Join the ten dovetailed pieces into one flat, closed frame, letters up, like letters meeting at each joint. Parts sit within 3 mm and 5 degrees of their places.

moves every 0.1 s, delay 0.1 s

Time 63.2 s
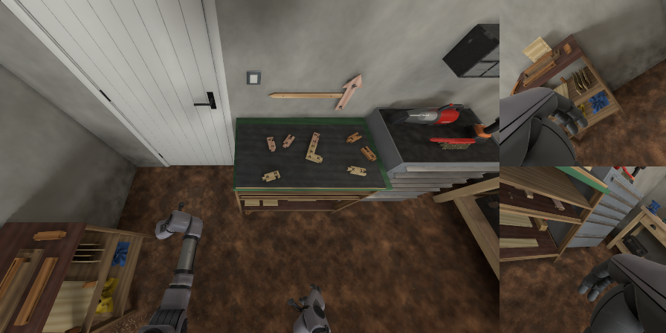C563 R573760201500600500582500557065t515507624i524587626m505587625r489540566l473537560e560638150 L405721275500600500599500512066t515494624i524413625m505413625r489460566l473462559e444656200 E500563

B512500531
B515501541
R500500501 B519501551
B523501560
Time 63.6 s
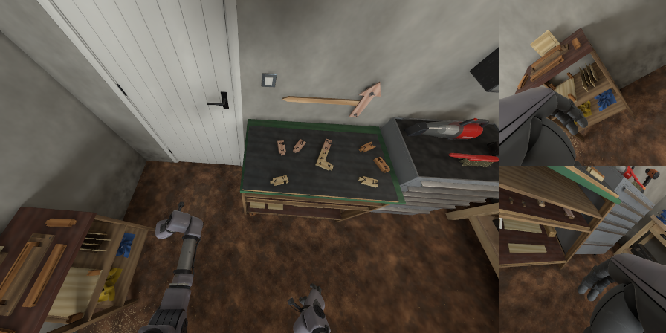C563 R573760201500600500582500557065t515507624i524587626m505587625r489540566l473537560e560638150 L405721275500600500599500512066t515494624i524413625m505413625r489460566l473462559e444656200 E500563

B525502566
B527502573
B529503578
B530502580
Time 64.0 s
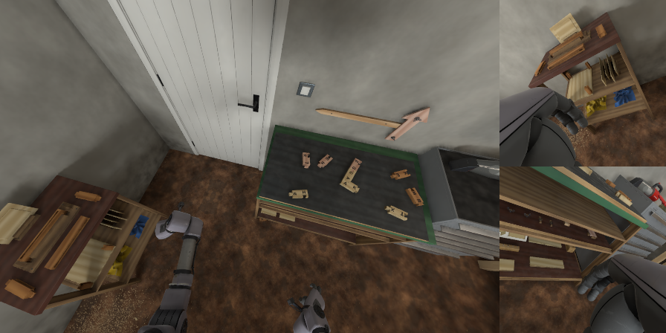C563 R573760202500600500582500557065t515507624i524587626m505587625r489540566l473537560e560638150 L405721275500600500599500512066t515494624i524413625m505413625r489460566l473462559e444656199 E500563

B531503583
B532503585
B532503585
B532503584
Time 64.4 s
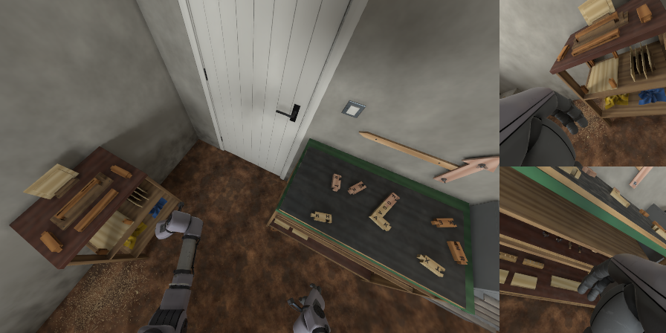C563 R573760202500600500582500557065t515507624i524587626m505587625r489540566l473537560e560638150 L405721276500600500599500512066t515494624i524413625m505413625r489460566l473462559e444656199 E500563

B530503581
B528502575
B526502569
B524502565
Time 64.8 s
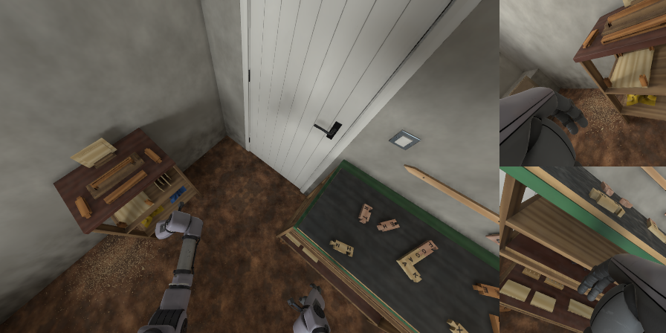C563 R573760202500600500582500557065t515507624i524587626m505587625r489540566l473537560e560638150 L405721275501600500599500512066t515494624i524413625m505413625r489460566l473462559e444656199 E500563

B521501557
B518501548
B514500538
B511500528
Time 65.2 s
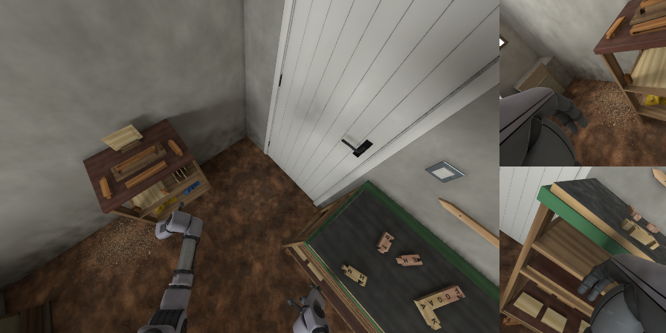C563 R573760202500600500582500557065t515507624i524587626m505587625r489540566l473537560e560638150 L405721276500600500599500512066t515494624i524413625m505413625r489460566l473462559e444656199 E500563

B506500517
hold
hold
hold
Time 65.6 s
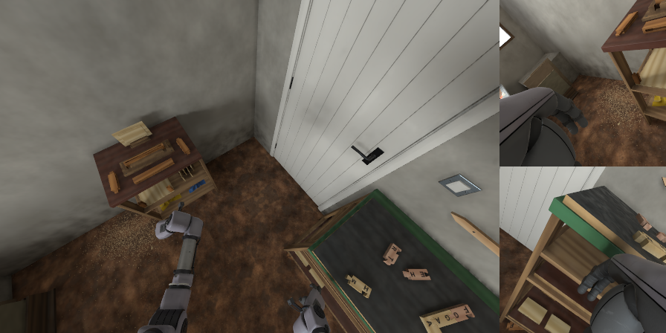C563 R573760202500600500582500557065t515507624i524587626m505587625r489540566l473537560e560638150 L405721275500600500599500512066t515494624i524413625m505413625r489460566l473462559e444656200 E500563

hold
hold
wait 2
R500502500 L500502500
R500505500e500505500 L500505500e500505500
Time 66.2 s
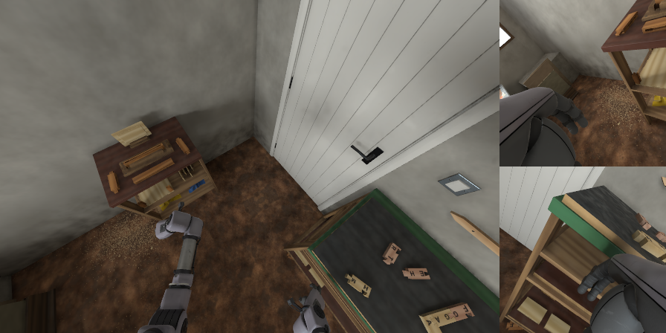C563 R573760202500600500582500557065t515507624i524587626m505587625r489540566l473537560e560638150 L405721276500600500599500512066t515494624i524413625m505413625r489460566l473462559e444656200 E500563

R500509500e500509499 L500508500e500510500
R500512500e500513499 L500512500e500514500
R500515500e500515499 L500515500e500515500
R500518500e500519500 L500519500e500519500
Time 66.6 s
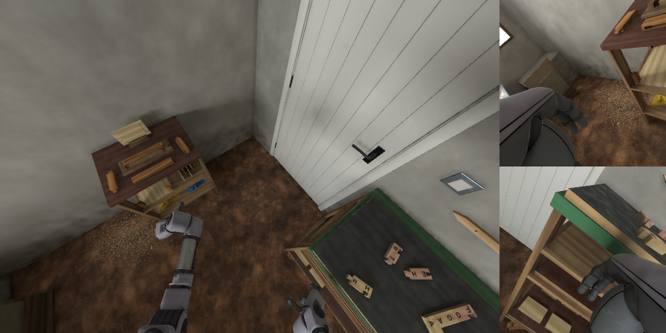C563 R573760202500600500582500557065t515507624i524587626m505587625r489540566l473537560e560639150 L405721276500600500599500512066t515494624i524413625m505413625r489460566l473462559e444657200 E500563

R500521500e500521500 L500521500e500521500
R500524500e500523502 L500524500e500522500
R500527500e499525504 L500527500e500522501
R500526500e499525503 L500526500e500522501
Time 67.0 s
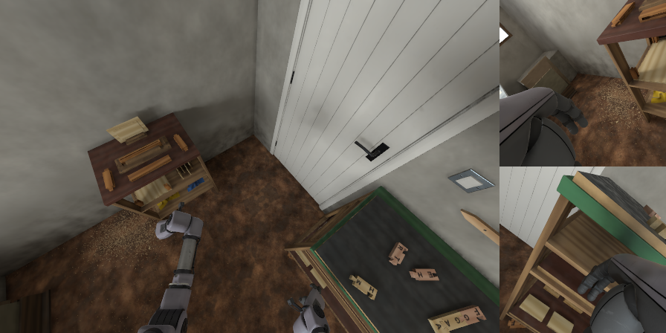C563 R573761202500600500582500557065t515507624i524587626m505587625r489540566l473537560e560640151 L405722276500600500599500512066t515494624i524413625m505413625r489460566l473462559e444657200 E500563

R500524500e499523502 L500524500e500522500
R500522500e500522500 L500522500e500522500
R500521500e500522499 L500521500e500522500
R500521500e500521499 L500521500e500522500
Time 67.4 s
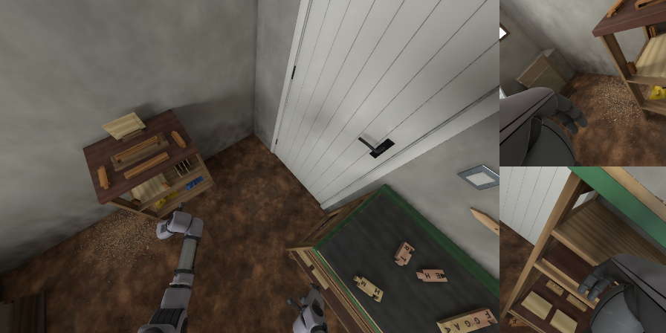C563 R573762202500600500582500557065t515507624i524587626m505587625r489540566l473537560e560640152 L405723276500600500599500512066t515494624i524413625m505413625r489460566l473462559e444657200 E500563

R500522499e500522500 L500522500e500522500
R500523500e500523501 L500523500e500522500
R500522500e500522500 L500521500e500522500
R500520500e500521499 L500520500e500521499
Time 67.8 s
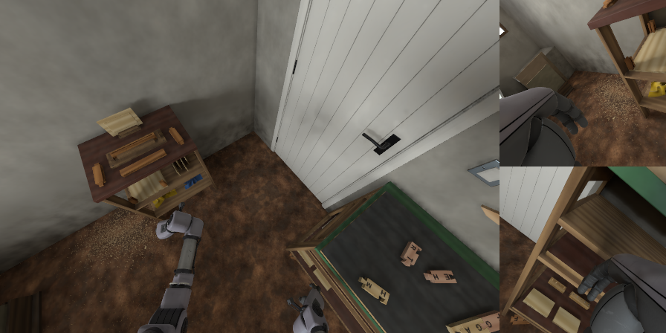C563 R573762202500600500582500557065t515507624i524587626m505587625r489540566l473537560e560640152 L405723276500600500599500512066t515494624i524413625m505413625r489460566l473462559e444657200 E500563

R500522500e500522500 L500522500e500522500
R500521500e500521500 L500522500e500522500
R500522500e500522499 L500522500e500522500
R500522499e500522500 L500522500e500522500
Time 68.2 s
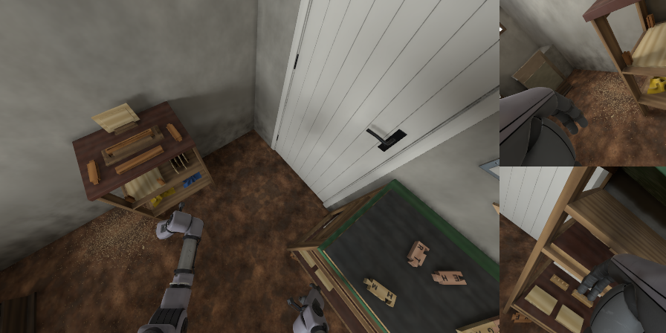C563 R573761202500600500582500557065t515507624i524587626m505587625r489540566l473537560e560640151 L405723276500600500599500512066t515494624i524413625m505413625r489460566l473462559e444657200 E500563

R500522500e500522500 L500522499e500522500
R500522501e500522500 L500522500e500522500
R500521500e500522499 L500521500e500522500
R500521500e500521499 L500521500e500522500
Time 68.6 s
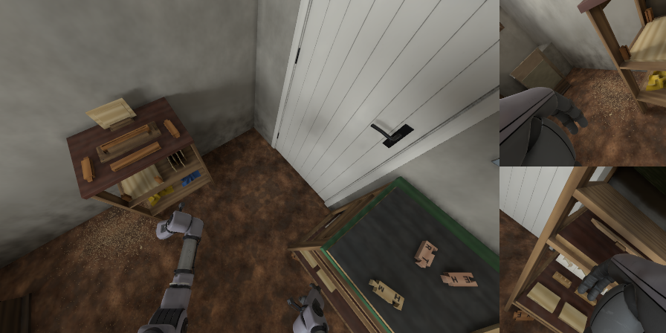C563 R573762202500600500582500557065t515507624i524587626m505587625r489540566l473537560e560640152 L405723276500600500599500512066t515494624i524413625m505413625r489460566l473462559e444657200 E500563

R500522500e500522500 L500522500e500522500
R500522500e500522500 L500522500e500522500
R500522500e500522500 L500522500e500522500
R500522500e500522500 L500522500e500522500
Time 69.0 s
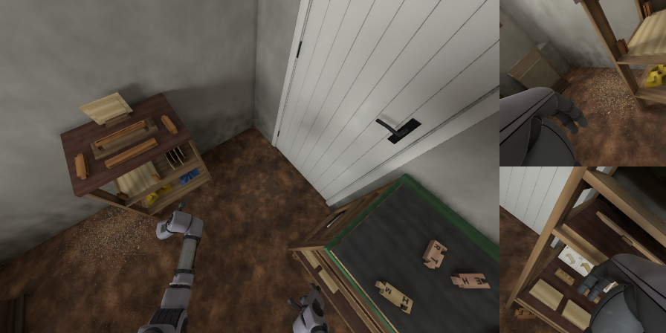C563 R573761202500600500582500557065t515507624i524587626m505587625r489540566l473537560e560640151 L405723276500600500599500512066t515494624i524413625m505413625r489460566l473462559e444657200 E500563

R500522500e500522500 L500522500e500522500
R500522500e500522500 L500522500e500521500
R500521500e500521499 L500521500e500522500
R500521500e500522499 L500521500e500522500
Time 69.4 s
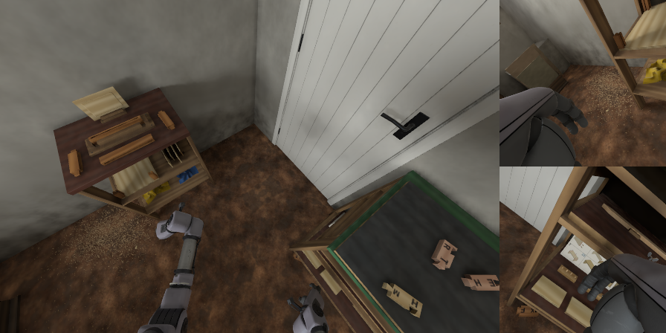C563 R573762202500600500582500557065t515507624i524587626m505587625r489540566l473537560e560641152 L405723276500600500599500512066t515494624i524413625m505413625r489460566l473462559e444657200 E500563

R500521499e500521499 L500521500e500522500
R500522500e500522500 L500522500e500522500
R500523500e500523501 L500523500e500522500
R500522500e500522500 L500522500e500522500
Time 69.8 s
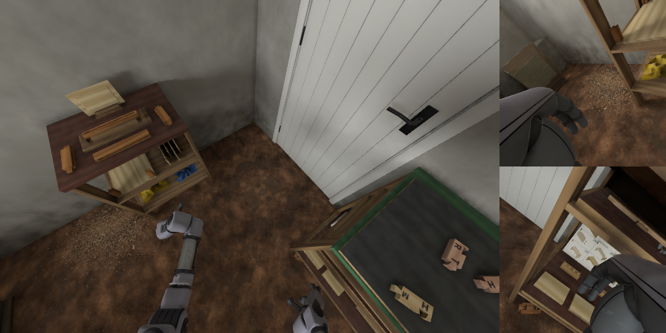C563 R573761202500600500582500557065t515507624i524587626m505587625r489540566l473537560e560640151 L405723276500600500599500512066t515494624i524413625m505413625r489460566l473462559e444657200 E500563

R500521500e500522500 L500521500e500522500
R500521500e500521499 L500520500e500522500
R500523500e500523501 L500523500e500522500
R500522500e500522500 L500523500e500522500
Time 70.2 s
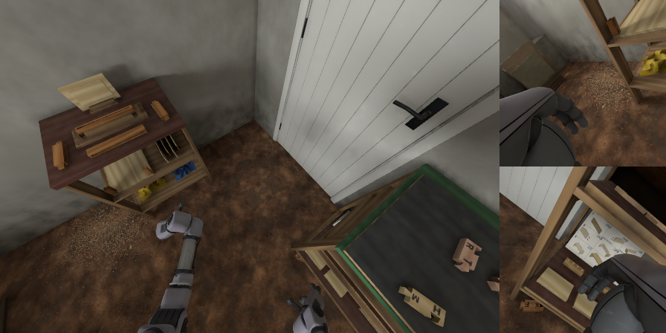C563 R573761202500600500582500557065t515507624i524587626m505587625r489540566l473537560e560640151 L405722276500600500599500512066t515494624i524413625m505413625r489460566l473462559e444657200 E500563

R500522500e500522500 L500523500e500522500
R500520500e500521499 L500520500e500521500
R500519500e500520498 L500519500e500522499
R500515500e501518495 L500515500e500521498
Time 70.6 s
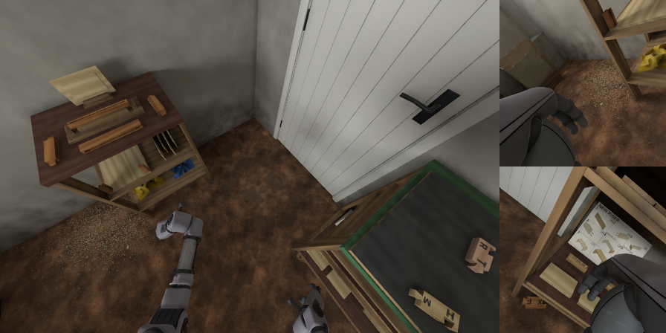C563 R573761202500600500582500557065t515507624i524587626m505587625r489540566l473537560e560640151 L405722276500600500599500512066t515494624i524413625m505413625r489460566l473462559e444657200 E500563

R500512500e501514496 L500512500e500517499
R500509500e500510499 L500508500e500511500
R500505500e500505501 L500504500e500504500
hold
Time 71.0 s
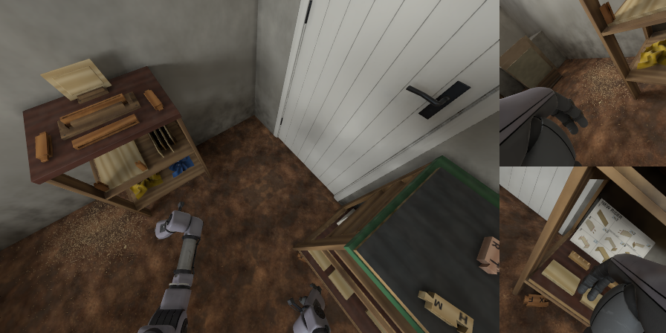C563 R573759202500600500582500557065t515507624i524587626m505587625r489540566l473537560e560638150 L405721276500600500599500512066t515494624i524413625m505413625r489460566l473462559e444656199 E500563

L500501500
hold
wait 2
R500501500 L500501500
R500503500e500503500 L500504500e500503500
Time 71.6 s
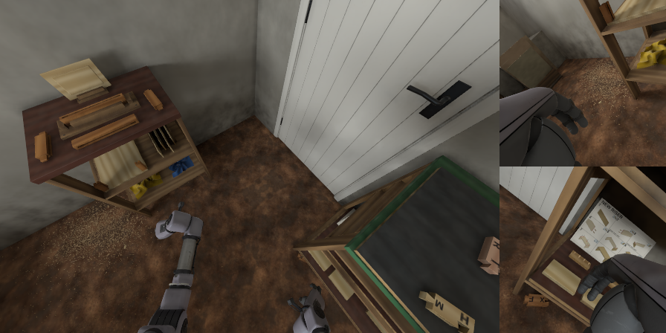C563 R573760202500600500582500557065t515507624i524587626m505587625r489540566l473537560e560638150 L405721276500600500599500512066t515494624i524413625m505413625r489460566l473462559e444656199 E500563

R500507500e500507500 L500507500e500507500
R500511500e500512500 L500511500e500512500
R500515500e500515500 L500515500e500515500
R500518500e500519500 L500519500e500519500
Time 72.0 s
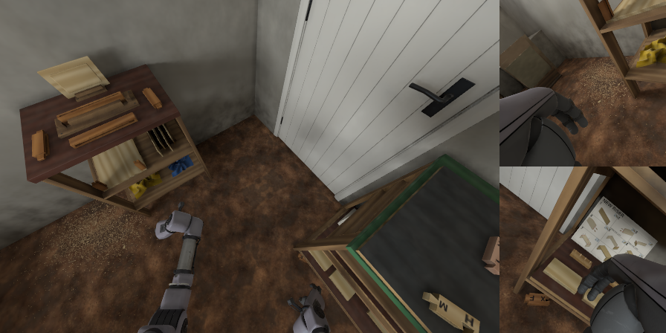C563 R573760202500600500582500557065t515507624i524587626m505587625r489540566l473537560e560638150 L405721276500600500599500512066t515494624i524413625m505413625r489460566l473462559e444656200 E500563

R500522500e500522501 L500522500e500521500
R500525500e499524503 L500525500e500522501
R500527500e499525504 L500526500e500522501
R500525500e499524503 L500525500e500522501
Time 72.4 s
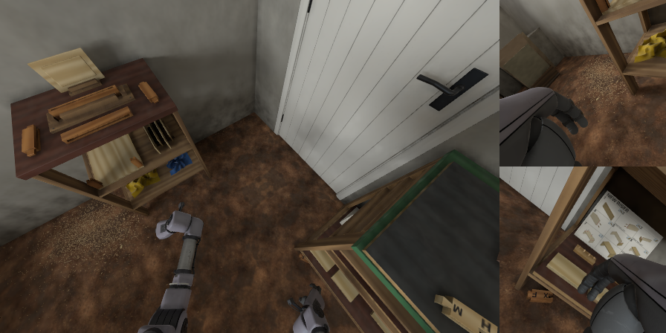C563 R573761202500600500582500557065t515507624i524587626m505587625r489540566l473537560e560639151 L405722276500600500599500512066t515494624i524413625m505413625r489460566l473462559e444656200 E500563

R500522501e500522501 L500522500e500522500
R500521500e500521500 L500521500e500522500
R500521500e500521500 L500521500e500522500
R500522499e500522500 L500523500e500522500
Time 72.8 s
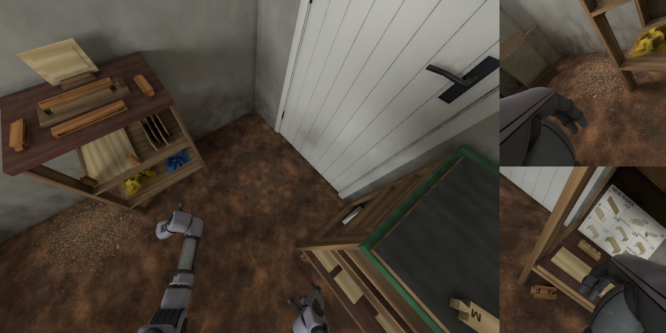C563 R573761202500600500582500557065t515507624i524587626m505587625r489540566l473537560e560639151 L405723276500600500599500512066t515494624i524413625m505413625r489460566l473462559e444656200 E500563

R500522500e500522501 L500522500e500522500
R500522500e500522500 L500522500e500522500
R500521500e500521499 L500520500e500522500
R500522499e500522500 L500522500e500522500
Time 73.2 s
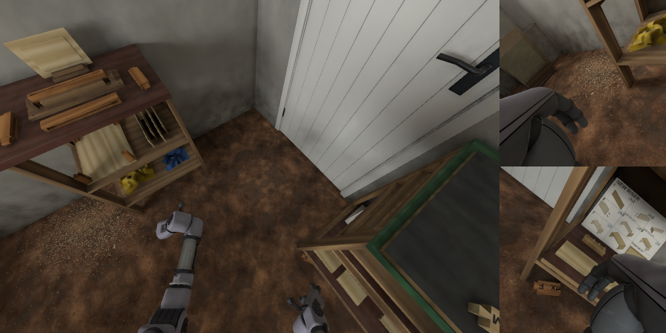C563 R573761202500600500582500557065t515507624i524587626m505587625r489540566l473537560e560639151 L405722276500600500599500512066t515494624i524413625m505413625r489460566l473462559e444656200 E500563

R500522500e500522500 L500522500e500522500
R500523500e500523501 L500523500e500522500
R500521500e500521500 L500521500e500521500
R500521500e500521500 L500521500e500521500
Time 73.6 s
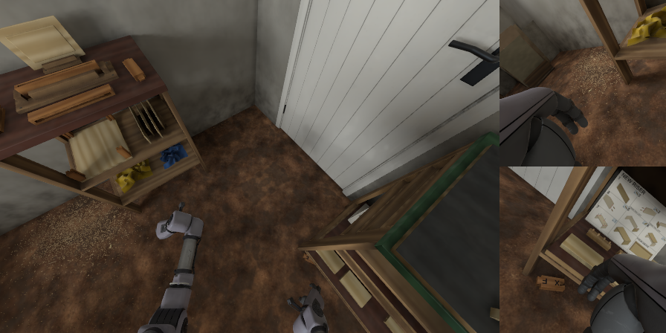C563 R573762202500600500582500557065t515507624i524587626m505587625r489540566l473537560e560639152 L405723276500600500599500512066t515494624i524413625m505413625r489460566l473462559e444656200 E500563

R500521500e500521499 L500521500e500522500
R500522500e500522500 L500522500e500522500
R500522500e500522500 L500522500e500522500
R500523500e500523501 L500523500e500522500
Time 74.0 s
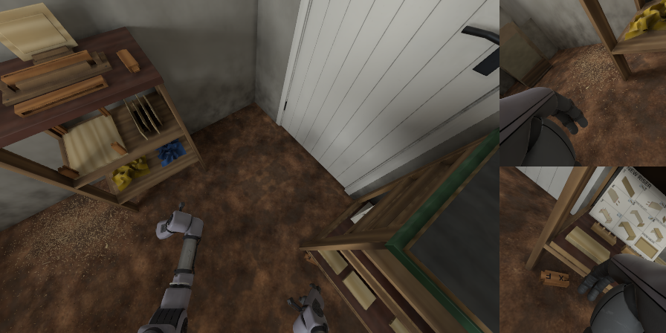C563 R573762202500600500582500557065t515507624i524587626m505587625r489540566l473537560e560639152 L405723276500600500599500512066t515494624i524413625m505413625r489460566l473462559e444656200 E500563

R500521500e500521499 L500521500e500521500
R500522500e500522500 L500522500e500522500
R500522500e500522500 L500522500e500522500
R500521500e500521499 L500521500e500522500
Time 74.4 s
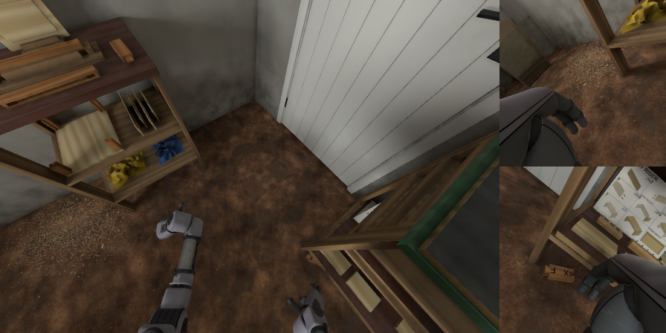C563 R573762202500600500582500557065t515507624i524587626m505587625r489540566l473537560e560639152 L405723276500600500599500512066t515494624i524413625m505413625r489460566l473462559e444656200 E500563

R500520500e500521499 L500520500e500521499
R500522500e500522500 L500522500e500522500
R500523500e500523501 L500523499e500522500
R500521500e500522499 L500522500e500522500
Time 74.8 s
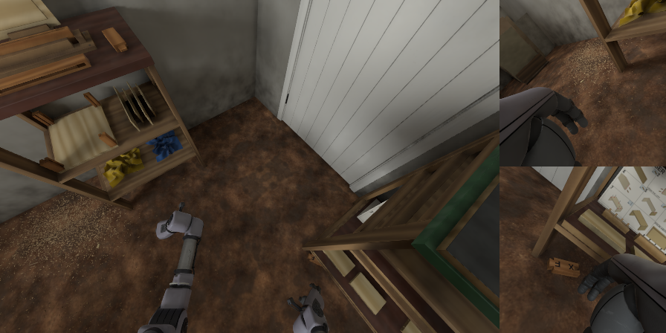C563 R573761202500600500582500557065t515507624i524587626m505587625r489540566l473537560e560639152 L405723276500600500599500512066t515494624i524413625m505413625r489460566l473462559e444656200 E500563

R500521500e500522499 L500521500e500522500
R500521500e500521499 L500521500e500522500
R500523500e500523501 L500523500e500522500
R500522500e500522500 L500522500e500522500
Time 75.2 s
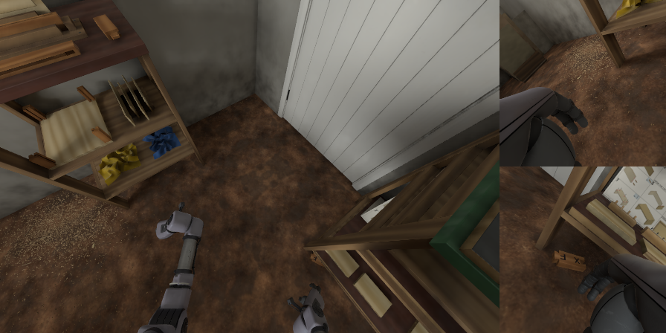C563 R573761202500600500582500557065t515507624i524587626m505587625r489540566l473537560e560639151 L405723275500600500599500512066t515494624i524413625m505413625r489460566l473462559e444656200 E500563

R500519500e500520498 L500518500e500522499
R500515500e501518495 L500515500e500522498
R500510500e501512496 L500511500e500515499
R500507500e500508499 L500507500e500508500
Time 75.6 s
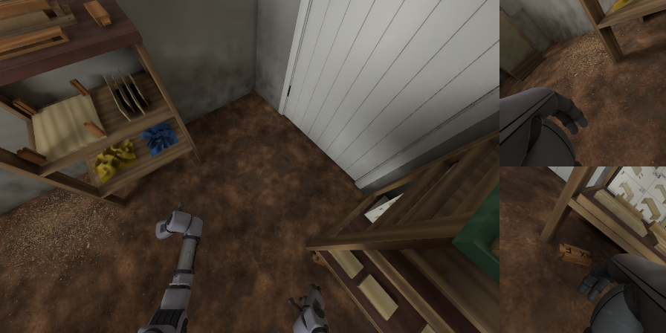C563 R573759202500600500582500557065t515507624i524587626m505587625r489540566l473537560e560638150 L405721276500600500599500512066t515494624i524413625m505413625r489460566l473462559e444656199 E500563

hold
hold
hold
R500501500
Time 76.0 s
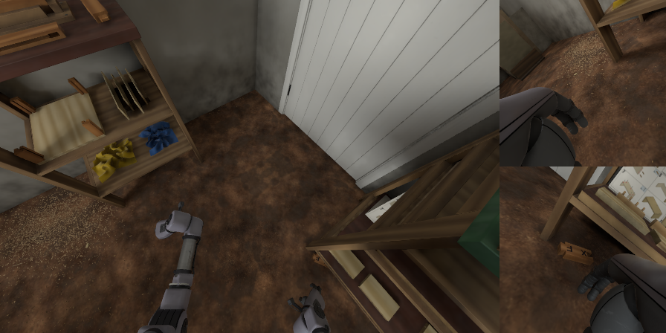C563 R573760202500600500582500557065t515507624i524587626m505587625r489540566l473537560e560638150 L405721276500600500599500512066t515494624i524413625m505413625r489460566l473462559e444656199 E500563

L500501499
Rt505494500i501505499m500506500
Rt505499501 L500501500
Rt505499501i501506499m500506500
Rt505499501i501506499m500506500
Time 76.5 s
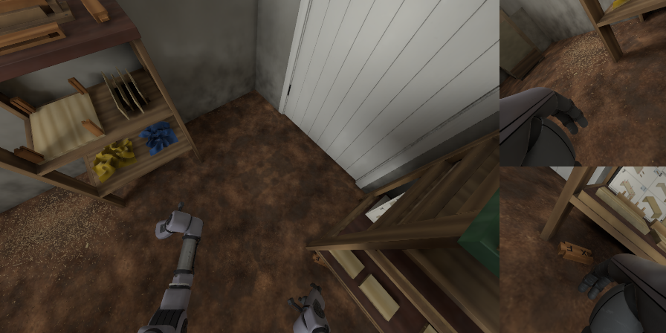C563 R573760202500600500582500557073t519504625i525591625m505592625r489540566l473537560e560638150 L405721276500600500599500512066t515494624i524413625m505413625r489460566l473462559e444656200 E500563

Rt505496500i501506499m500506500
Rt505495500i501505499m500506500
Rt505494500i501505499m500506500
Rt505494499i501505499m500506499
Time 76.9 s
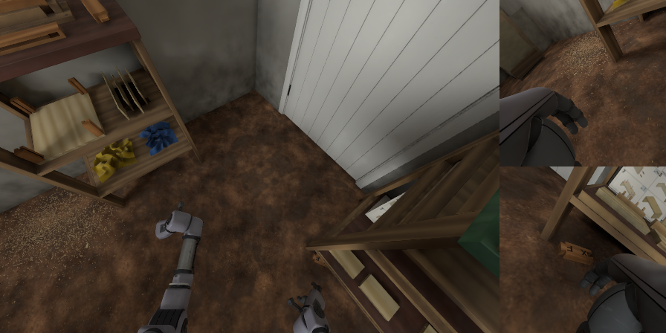C563 R573760202500600500582500557085t525499625i525598624m505600626r489540566l473537560e560638150 L405721276500600500599500512066t515494624i524413625m505413625r489460566l473462559e444656200 E500563

Rt505492498i501505499m500506499
Rt505490497i501505499m500506499
Rt505493497i501505498m500506499
Rt505495498i501505498m500506499
